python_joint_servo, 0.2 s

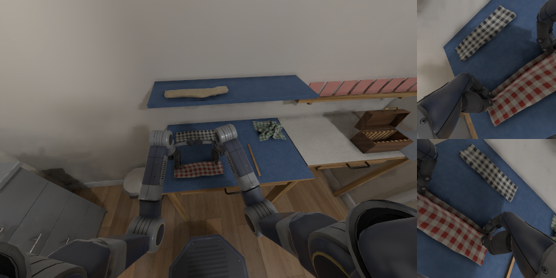R joints -10 28 -7 85 1 -98 15, 486 -86 829, -37 0 -93, 93 4 -37, 0, tips 16 44 122, 23 56 124, 6 55 123, -11 43 56, -22 42 51. L joints -16 27 5 87 -3 -98 9, 486 107 829, -38 -2 -93, -93 3 37, 0, tips 15 -41 125, 24 -51 126, 5 -48 125, -10 -43 56, -22 -42 51. Torso joints 584. Base. Head -6 49. Camera 111 -8 1443, 65 -7 -75, -10 -100 0
right.servo_j([-0.176, 0.483, -0.130, 1.491, 0.009, -1.706, 0.265])
right.gripper.move(0.000)
right.move_thumb(0.016, 0.044, 0.122)
right.move_index(0.023, 0.056, 0.124)
right.move_middle(0.006, 0.055, 0.123)
right.move_ring(-0.011, 0.043, 0.056)
right.move_little(-0.022, 0.042, 0.051)
left.servo_j([-0.275, 0.467, 0.087, 1.511, -0.058, -1.711, 0.159])
left.gripper.move(0.000)
left.move_thumb(0.015, -0.041, 0.125)
left.move_index(0.024, -0.051, 0.126)
left.move_middle(0.005, -0.048, 0.125)
left.move_ring(-0.010, -0.043, 0.056)
left.move_little(-0.022, -0.042, 0.051)
torso.move(0.584)
base.move(0.000, 0.000, 0.000)
head.move(-0.099, 0.850)

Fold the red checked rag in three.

right.servo_j([-0.176, 0.481, -0.130, 1.497, 0.009, -1.710, 0.265])
right.move_thumb(0.017, 0.052, 0.118)
right.move_index(0.023, 0.052, 0.123)
right.move_middle(0.006, 0.052, 0.122)
left.servo_j([-0.273, 0.465, 0.087, 1.517, -0.058, -1.714, 0.156])
left.move_thumb(0.017, -0.061, 0.118)
left.move_index(0.021, -0.040, 0.122)
left.move_middle(0.005, -0.041, 0.121)
left.move_ring(-0.011, -0.043, 0.055)
left.move_little(-0.021, -0.041, 0.051)
head.move(-0.101, 0.850)
